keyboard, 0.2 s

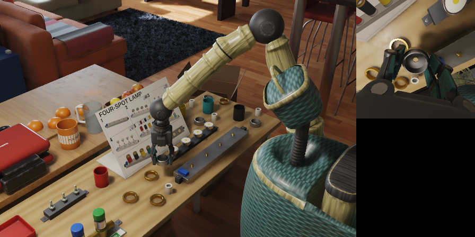R -71 1024 1309, 0 100 0, 100 0 0, 53. Base. Camera 1120, 0 54 84, 100 1 0

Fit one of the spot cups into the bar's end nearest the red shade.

> d43 f3 w18 e5 x10
